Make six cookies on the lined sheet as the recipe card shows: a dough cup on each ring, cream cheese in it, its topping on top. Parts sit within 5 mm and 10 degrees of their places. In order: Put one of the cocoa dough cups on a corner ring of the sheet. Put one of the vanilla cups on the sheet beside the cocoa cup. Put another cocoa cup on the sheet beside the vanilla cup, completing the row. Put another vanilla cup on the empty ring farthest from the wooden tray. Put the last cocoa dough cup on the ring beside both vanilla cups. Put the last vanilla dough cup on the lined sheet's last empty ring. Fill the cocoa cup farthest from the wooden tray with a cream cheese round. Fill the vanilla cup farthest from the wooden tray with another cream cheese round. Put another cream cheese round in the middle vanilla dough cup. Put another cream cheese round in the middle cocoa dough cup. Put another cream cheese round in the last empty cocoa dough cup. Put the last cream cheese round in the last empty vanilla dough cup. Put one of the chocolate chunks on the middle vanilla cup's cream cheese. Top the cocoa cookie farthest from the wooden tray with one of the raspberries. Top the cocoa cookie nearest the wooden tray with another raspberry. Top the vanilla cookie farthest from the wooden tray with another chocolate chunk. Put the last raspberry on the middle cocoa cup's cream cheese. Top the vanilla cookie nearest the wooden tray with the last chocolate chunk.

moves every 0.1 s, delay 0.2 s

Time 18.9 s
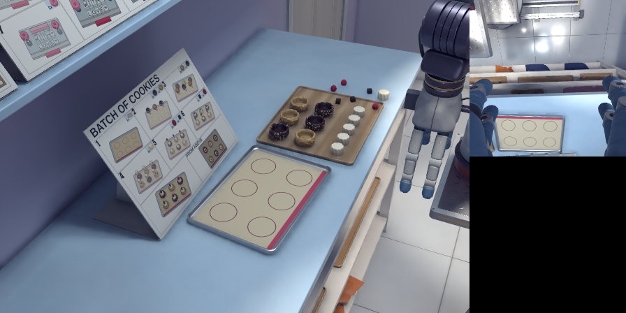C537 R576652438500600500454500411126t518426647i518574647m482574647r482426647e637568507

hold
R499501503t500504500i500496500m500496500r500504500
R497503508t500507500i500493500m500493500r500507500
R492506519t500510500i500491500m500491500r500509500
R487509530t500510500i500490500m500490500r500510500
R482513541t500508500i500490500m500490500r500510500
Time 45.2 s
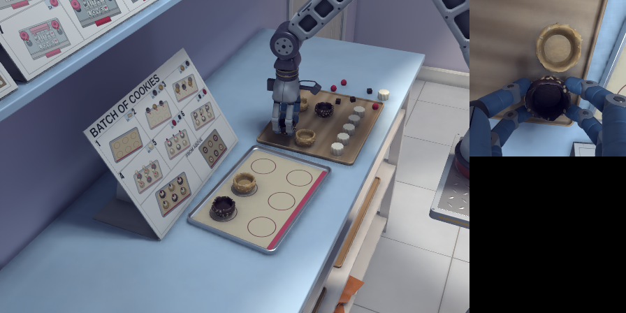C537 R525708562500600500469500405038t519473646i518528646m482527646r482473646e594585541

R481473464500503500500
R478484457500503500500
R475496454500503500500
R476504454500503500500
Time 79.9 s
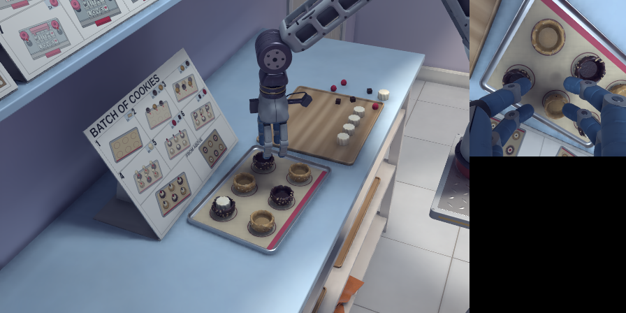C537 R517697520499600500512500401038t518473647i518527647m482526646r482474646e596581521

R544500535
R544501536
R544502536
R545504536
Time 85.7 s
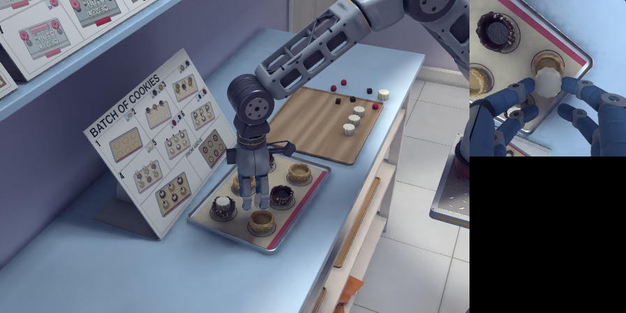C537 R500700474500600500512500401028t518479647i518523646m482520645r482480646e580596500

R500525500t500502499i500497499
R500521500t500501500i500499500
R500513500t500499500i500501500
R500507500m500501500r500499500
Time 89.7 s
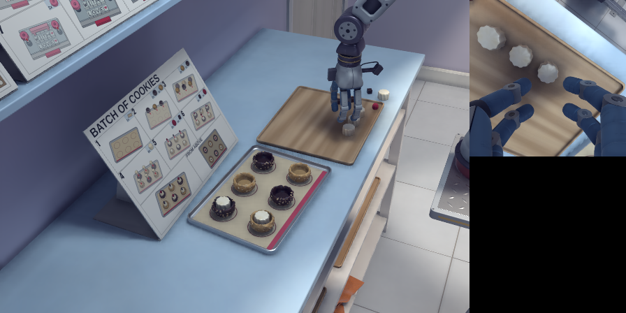C537 R564705565500600500512500401037t518474647i518526647m482526646r482474646e621572537

R500526500
R499521500
R500514500t500502500i500498500m500499500r500501500
R500507500t500506500i500495500m500495500r500505500
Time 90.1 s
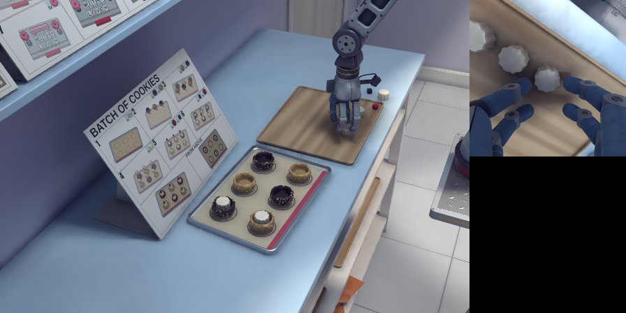C537 R564715564500600500512500401037t518474647i518526647m482526646r482474646e613575541

R500503500t500509500i500492500m500492500r500508500
Rt500505500i500490500m500489500r500511500
Rt500500499i500500499m500495500r500505500
R500501500t500500499i500501499m500495500r500505500
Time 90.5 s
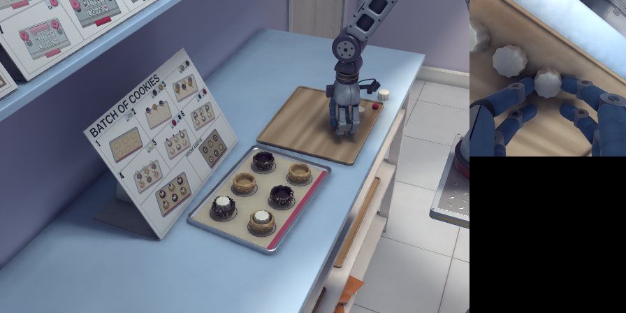C537 R564717564500600500512500401028t518479647i518522647m482519647r482481647e612575541

R500500500t500506498i500494498m500498499r500502499
R500494500t500506499
R500486500
R497472498
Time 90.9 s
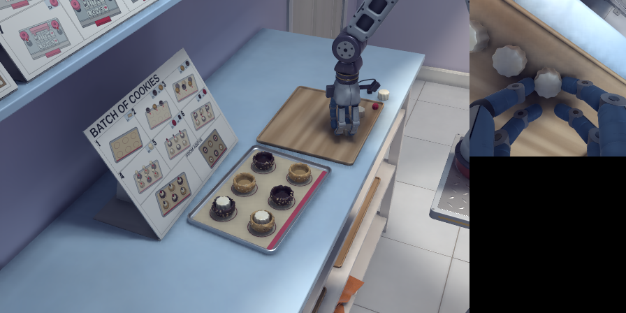C537 R564716564500600500512500401027t518479647i518523647m482515646r482486646e612575541

R493461495t500504499
R482457487
R472462479
R462473471
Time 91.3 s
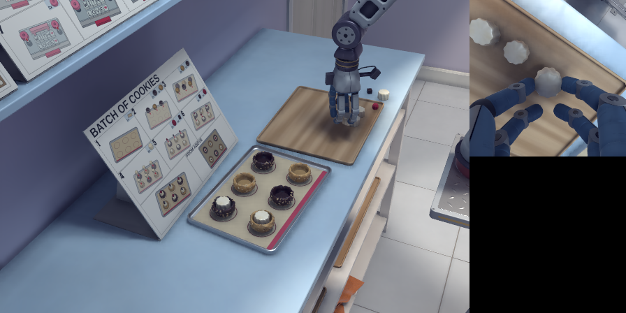C537 R561703562500600500512500401027t518479647i518522647m482515646r482486646e621571535

R457485468
R454495466
R454498466
R454500465
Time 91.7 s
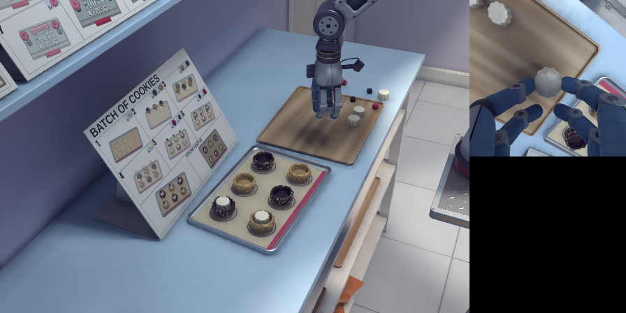C537 R544695550500600500512500401027t518479647i518522647m482515646r482486646e616573531

R453500465
R453500465
R454500465
R454501466
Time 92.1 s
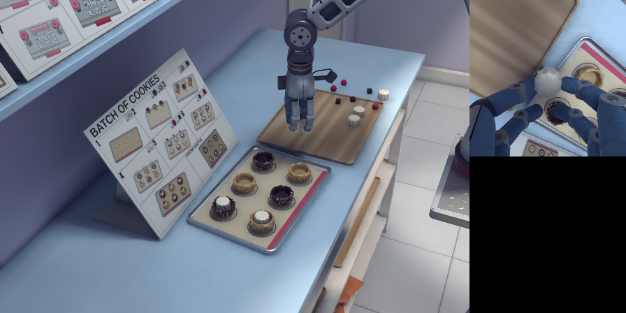C537 R526695536501600500512500401027t518479647i518522647m482515646r482486646e603578527

R454501466
R453503466
R454504465
R457507468
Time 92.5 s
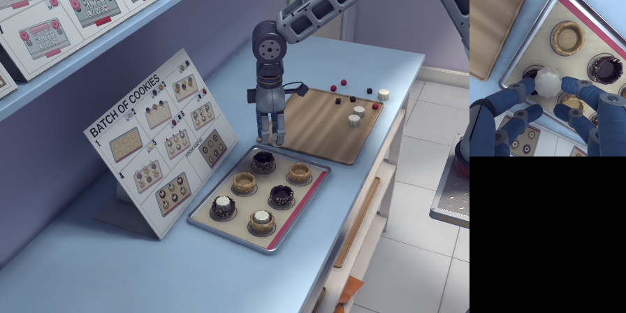C537 R507695522501600500512500401027t518479647i518522647m482515646r482486646e589586522

R463508472
R474511481
R485510489
R494507496
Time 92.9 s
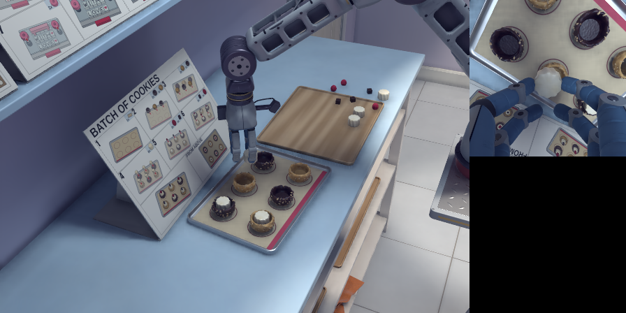C537 R492699510501600500512500401027t518479647i518522647m482515646r482486646e577595517

hold
hold
hold
R500507500
R500516500
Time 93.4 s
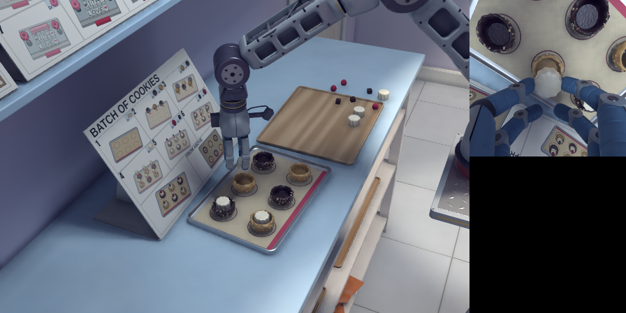C537 R491701509500600500512500401027t518479647i518522647m482515646r482486646e576597517

R500524500
R500525500t500503499i500495499
R500521500t500501500i500498500
R500514500t500499500i500501500
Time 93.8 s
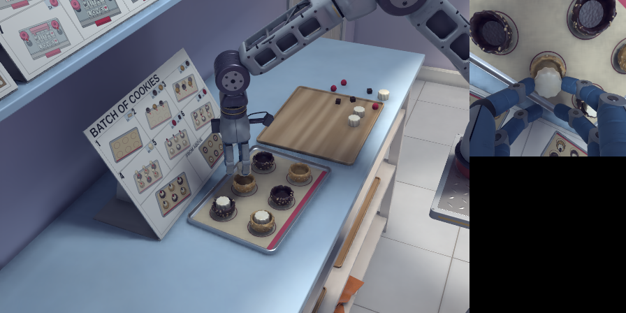C537 R491707509500600500512500401027t518479647i518522647m482515646r482486646e573600516

R500506500m500501500r500499500
R500503500t500499500i500501500m500502500r500498500
R500501500t500499500i500501500m500502500r500498500
Rt500497500i500503500m500504500r500496500
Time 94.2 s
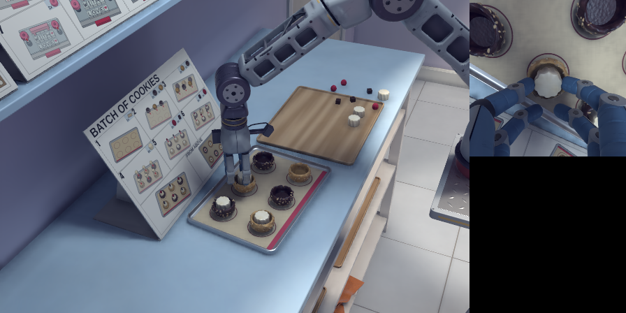C537 R491712509500600500512500401030t518478647i518524647m482515646r482485646e572601516

Rt500495500i500505500m500509501r500491501
R500499500t500497500i500506500r500491501
R500494500i500505499
R501486500i500501499m500503500
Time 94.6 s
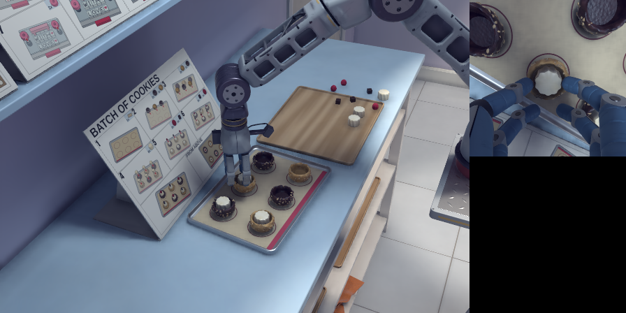C537 R491712509500600500512500401037t518474647i518527647m482521646r482479646e572601516

R504475503t500500499i500498500m500502500r500498500
R510467509i500497500
R522468519
R533476528
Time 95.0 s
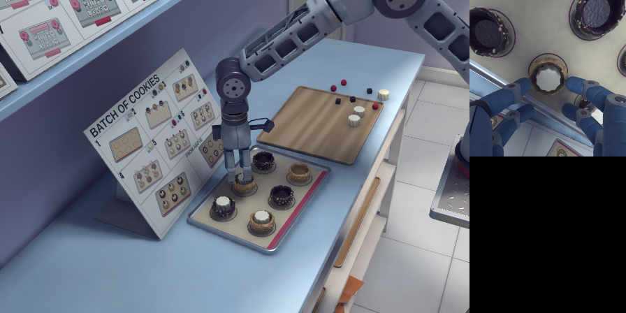C537 R491706510500600500512500401039t518473647i518529647m482526646r482474647e576597517

R541486534
R543493536
R544498536
R544499536
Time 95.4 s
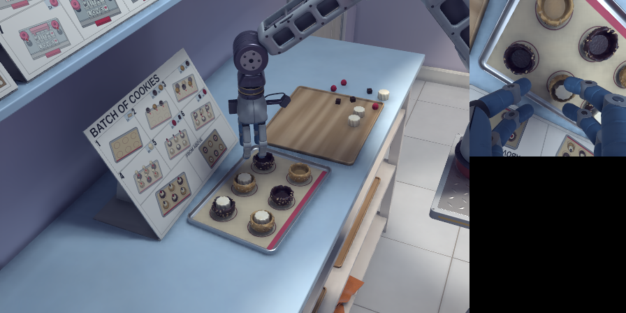C537 R505697521500600500512500401038t518473646i518527646m482526646r482474647e589586523

R544500536
R543500537
R543500537
R544500536
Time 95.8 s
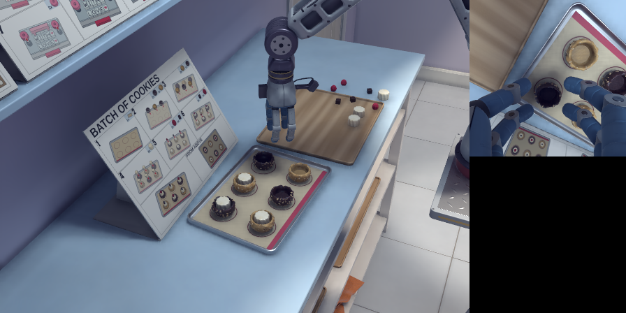C537 R523697536500600500512500401038t518473646i518527646m482526646r482474647e602578529

R544500536
R544501536
R543501537
R544502537
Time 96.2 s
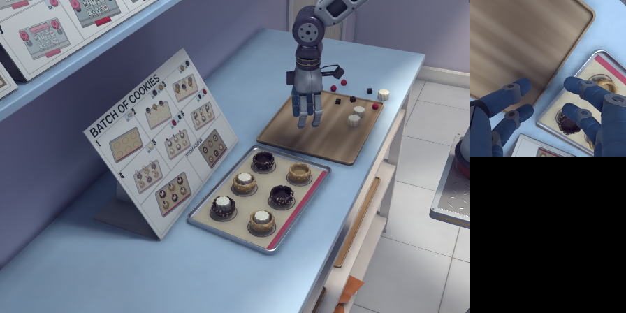C537 R540696551500600499512499401038t518473646i518527646m482526646r482474647e613574533

R544504536
R543507535
R539511532
R533514528
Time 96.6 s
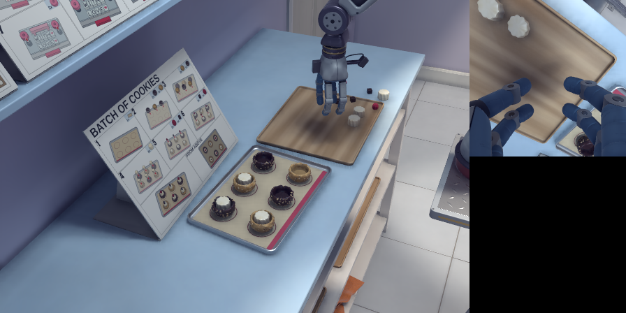C537 R558698565500600499512499401038t518473646i518527646m482526646r482474647e623571536

R522515519
R511513510
R504508503
R501503501
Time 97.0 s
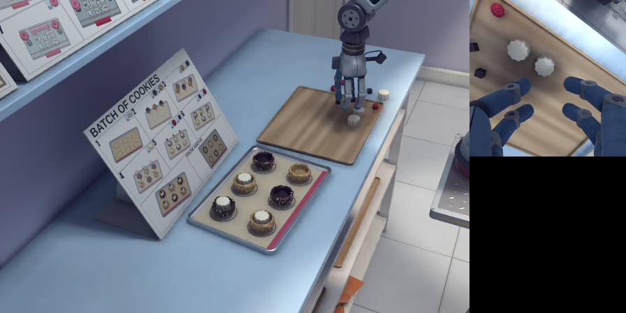C537 R570703575500600499512499401038t518473646i518527646m482526646r482474647e624571540

hold
hold
R499508499
R498517499
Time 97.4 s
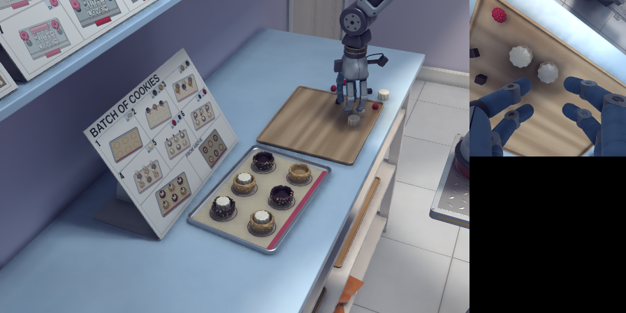C537 R570705576500600500512500401038t518473646i518527646m482526646r482474647e623571540

R499525499
R500526500
R500522500
R499514500t500501500i500499500m500499500r500502500
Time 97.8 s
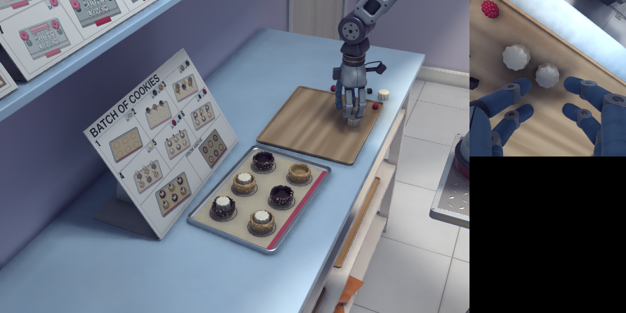C537 R570713575500600500512500401038t518473646i518527646m482526646r482474647e617574544

R499507500t500504500i500495500m500495500r500505500
R500503500t500508500i500492500m500492500r500508500
Rt500510500i500489500m500489500r500510500
Rt500501500i500499500m500495500r500505500
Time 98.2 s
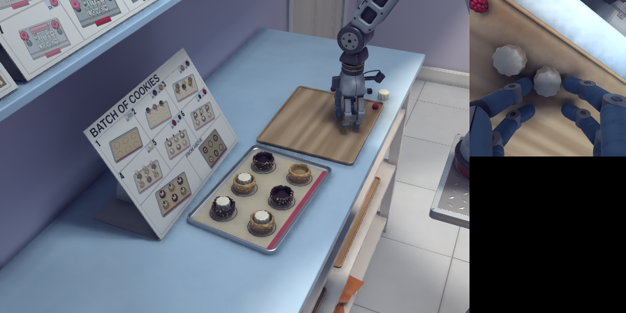C537 R570717575500600500512500401030t518477646i518523647m482522647r482478647e614576546

Rt500498500i500501500m500495500r500505500
R500500500t500504499i500494498m500498499r500502499
R500495500
R500487500
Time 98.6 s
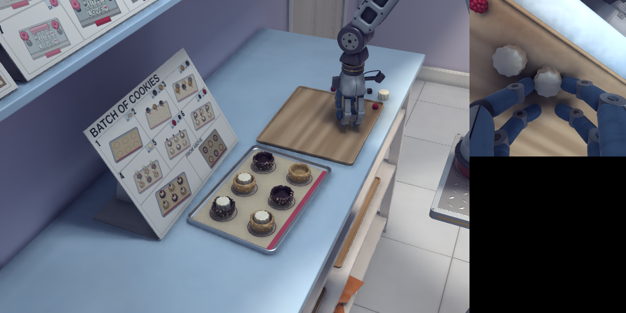C537 R570717575500600500512500401029t518478647i518523647m482515646r482485646e614576546

R499474498
R495463494
R489459484
R482462474
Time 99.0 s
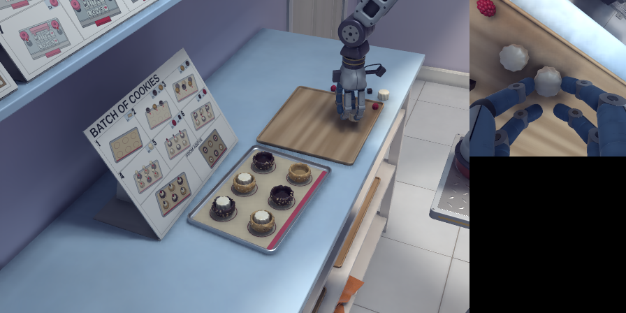C537 R569708575500600500512500401027t518479647i518522647m482514646r482485646e621572541

R475472465
R470483459
R468492456
R468497455
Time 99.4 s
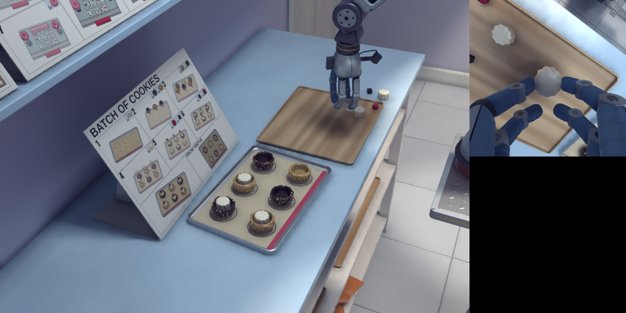C537 R560696562500600500512500401027t518479647i518522647m482514646r482485646e625570533

R467500455
R467501455
R468500455
R468500455
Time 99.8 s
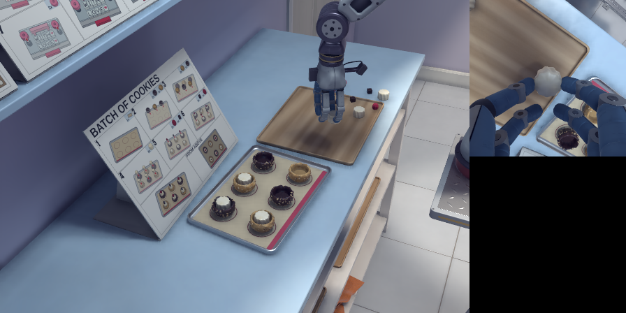C537 R547695543501600501512500401027t518479647i518522647m482514646r482485646e618572529

R467500454
R467500454
R468501455
R468502456
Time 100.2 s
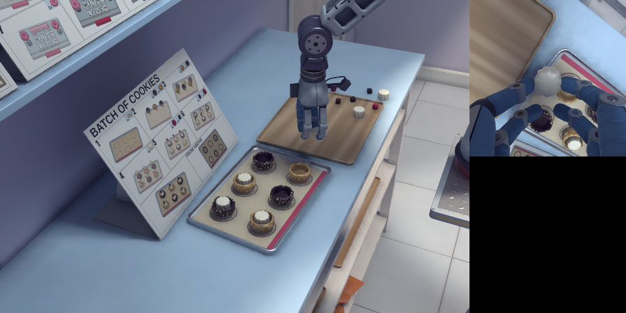C537 R534695525500600501512500401027t518479647i518522647m482514646r482485646e609575523

R467503455
R468504455
R471506459
R475509465
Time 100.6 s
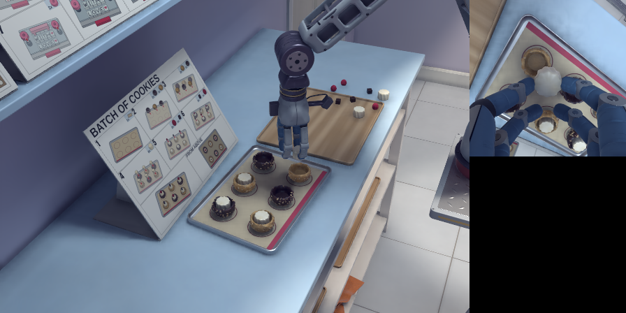C537 R521696507501600501512500401027t518479647i518522647m482514646r482485646e598580516

R482510476
R490510486
R496506494
hold
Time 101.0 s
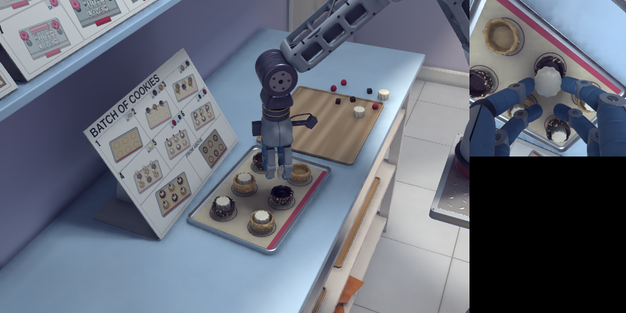C537 R513700496501600500512500401027t518479647i518522647m482514646r482485646e591585511

hold
hold
R500508501
R500516502
R500524502
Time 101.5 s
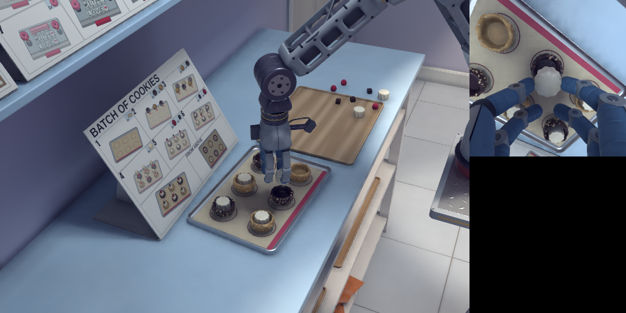C537 R513701495500600500512500401027t518479647i518522647m482514646r482485646e590586511

R500524501t500503499i500496499
R500521500t500501500i500499500
R500513500t500499500i500501500
R500506500m500501500r500499500
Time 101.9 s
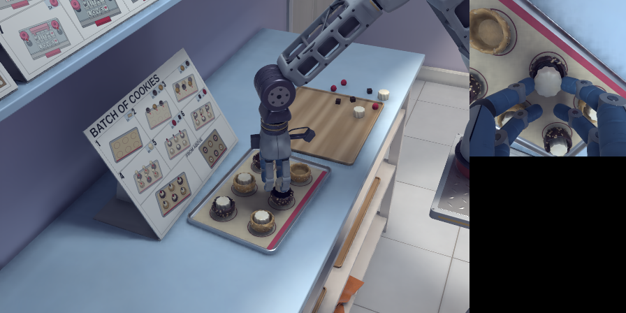C537 R513710496500600500512500401028t518479647i518522647m482514646r482485646e586589510

R500503500t500499500i500501500m500502500r500498500
Rt500499500i500501500m500502500r500498500
Rt500497500i500503500m500504500r500496500
Rt500495499i500506499m500509500r500491500
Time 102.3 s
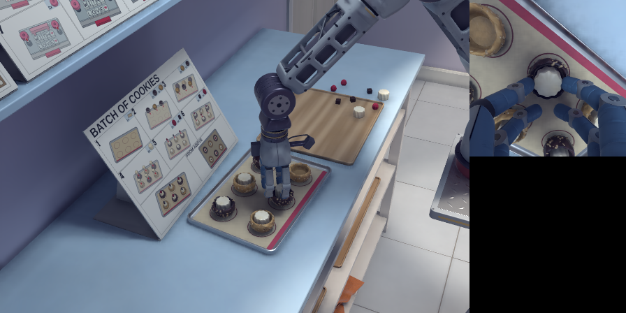C537 R513712496500600500512500401031t518477647i518524647m482516646r482484646e585590510

R500499500t500497500m500509501r500491501
R500494500t500499500i500503500
R501486501i500499500
R504474506i500498500m500502500
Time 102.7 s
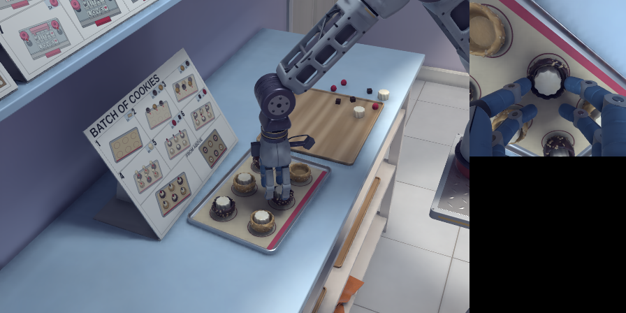C537 R513712496500600500512500401040t518473647i518529646m482524646r482476646e585589510

R510466514
R519468527i500498500
R527477538i500499500
R532487546
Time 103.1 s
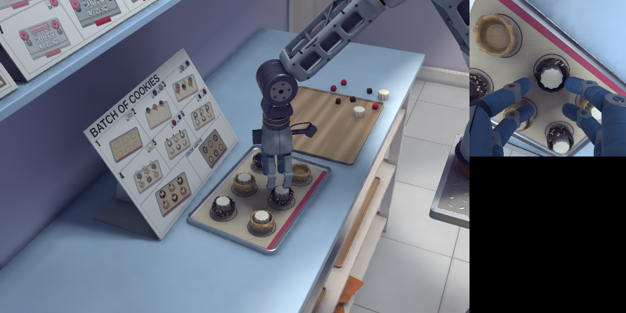C537 R515701500500600500512500401038t518473647i518528647m482526646r482474647e594583514

R534494548
R534499549
R534500549
R534500549
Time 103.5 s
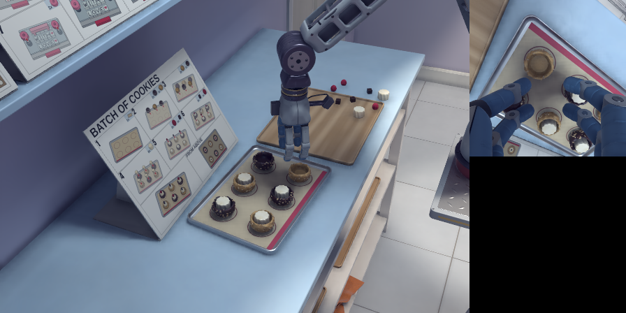C537 R528697518500600499512500401037t518473647i518527647m482526646r482474647e605576522

R534500549
R534500549
R534500549
R534500549
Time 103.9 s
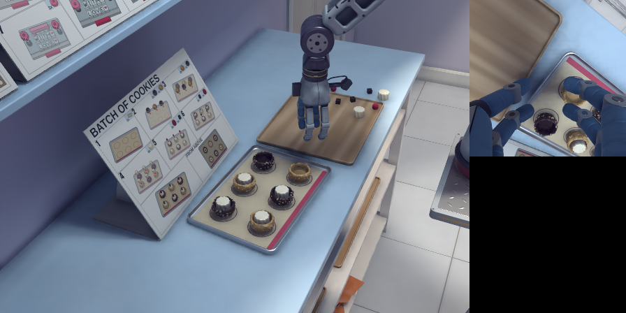C537 R542697538500600499512499401037t518473647i518527647m482526646r482474647e615572528

R535501549
R534501549
R534502549
R534504549
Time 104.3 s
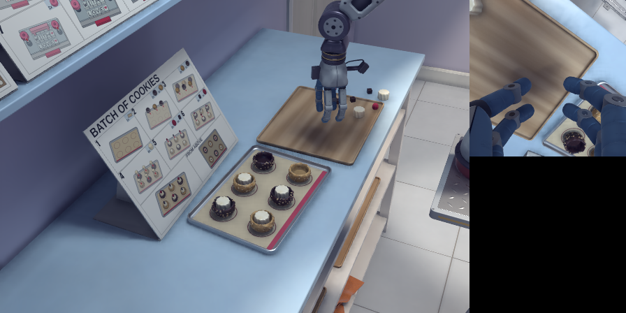C537 R556697558500600499512499401037t518473647i518527646m482526646r482474647e623571534

R533506548
R531510545
R527514539
R518516527
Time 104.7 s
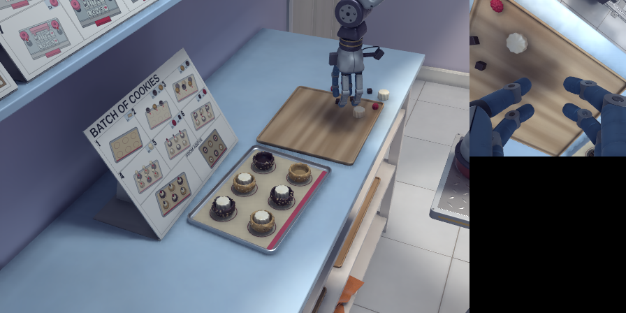C537 R569699577500600499512499401037t518473647i518527647m482526646r482474647e626571540

R509514514
R503509505
hold
hold
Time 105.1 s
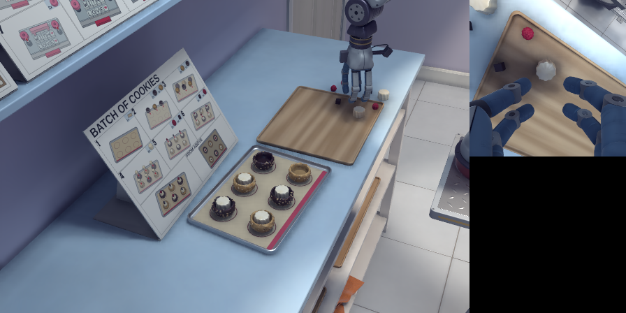C537 R576704587500600499512499401037t518473647i518527647m482526646r482474647e625572545

hold
R499508500
R498517500
R498525499
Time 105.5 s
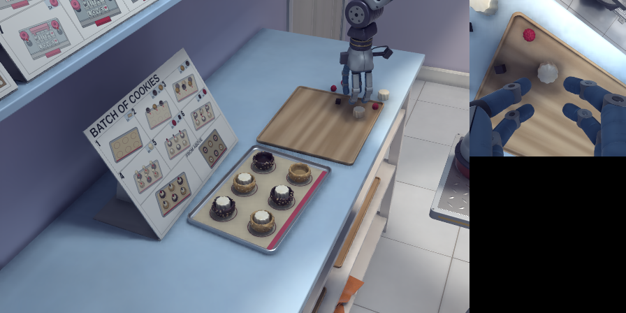C537 R576705587500600500512500401037t518473647i518527647m482526646r482474647e624572545

R499526499
R500521500
R500514500t500503499i500498500m500499500r500502500
R500507500t500507499i500495500m500495500r500505500
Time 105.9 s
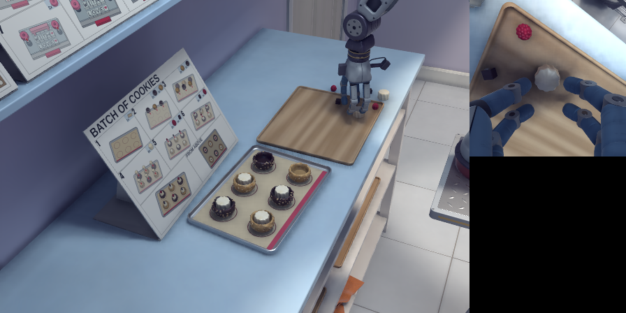C537 R575715587500600500512499401037t518473647i518527647m482526646r482474647e618576551

Rt500509500i500492500m500492500r500509500
Rt500507500i500490500m500490500r500507500
Rt500499500i500501500m500495500r500505500
Ri500501499m500495500r500505500
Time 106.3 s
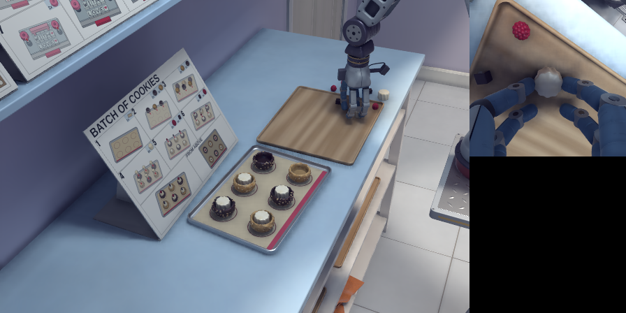C537 R575717587500600500512500401027t518479647i518523647m482519646r482481647e616576552

R500500500t500505498i500494498m500498499r500503499
R500494500t500506499
R500486500i500493499
R498472498
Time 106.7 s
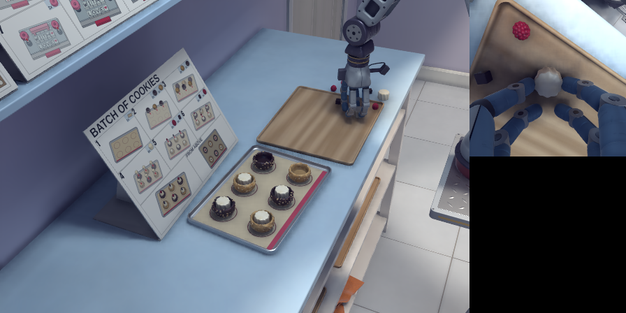C537 R575716587500600500512500401027t518480647i518523647m482515646r482486646e617576551

R493462495
R483457487
R472463478
R463473471
